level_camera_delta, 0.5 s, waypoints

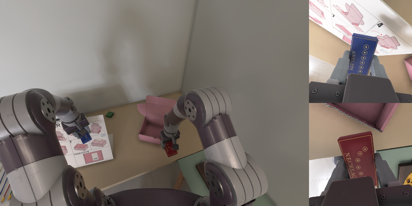R 78 677 364, -1 100 0, 93 1 36, 56. L -369 569 369, -8 99 11, 78 -1 62, 43. Base. Camera 824, 0 69 72, 100 0 0

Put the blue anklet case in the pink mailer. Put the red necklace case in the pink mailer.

R554488517501531498490 L631523513486560497490 B500500500
